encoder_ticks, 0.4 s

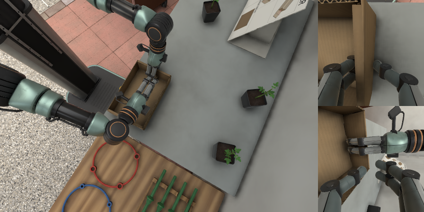R joints 18 -8 52 64 -78 -106, 487 53 104, 2 93 -36, 1 36 93, 16, tips 0 -17 145, 12 16 147, -12 15 147. L joints 7 -7 79 5 -85 -90, 451 133 18, 0 -22 -98, 0 98 -22, 7, tips 0 11 145, 12 -13 145, -12 -12 146. Torso joints 846. Base. Camera 623 -141 684, -12 22 -97, 88 47 -1
2250,1960,2645,2777,1163,840,16,0,-17,145,12,16,147,-12,15,147,2124,1964,2942,2108,1083,1025,7,0,11,145,12,-13,145,-12,-12,146,846,0,0,2048

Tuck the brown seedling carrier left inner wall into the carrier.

2356,1910,2413,2784,1262,741,16,0,-17,146,12,16,147,-12,16,147,2124,1965,2939,2111,1085,1025,4,0,11,145,12,-11,145,-12,-10,145,846,0,0,2048
